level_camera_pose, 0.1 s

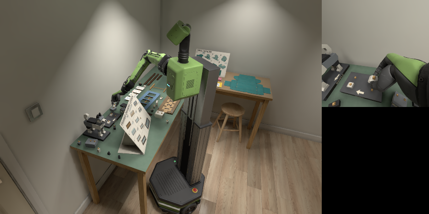R -378 943 1390, -16 82 -54, -90 11 43, 7, tips 15 31 124, 16 61 125, 6 45 63, -10 43 56. Base. Camera 1072, 1 57 82, 100 -2 0
R406736598484582446410511543007t500500500i500500500m500500500r500500500 B500500500

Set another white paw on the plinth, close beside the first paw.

R406736598484582445410511543000t502511497i502490497 B499500507
